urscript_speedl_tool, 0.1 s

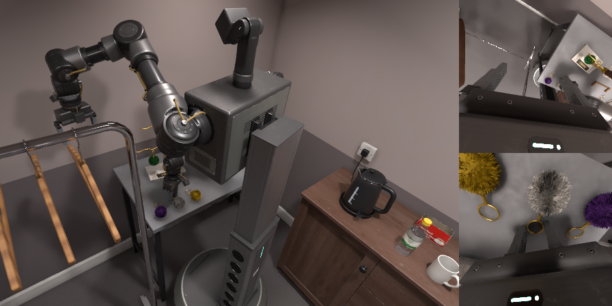R -185 1020 948, -3 100 -7, -37 -8 -92, 35. L -515 627 863, 0 100 0, 63 0 78, 110. Base. Camera 1038, 6 60 79, 99 -10 0

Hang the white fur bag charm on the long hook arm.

speedl(in_tool([-0.001, 0.012, -0.154, 0.00, 0.00, 0.00]), a=5) # right
rq_move(178) # right
speedl(in_tool([0.000, 0.000, 0.000, 0.00, 0.00, 0.00]), a=5) # left
rq_move(0) # left
set_base([0.000, 0.000, 0.00])
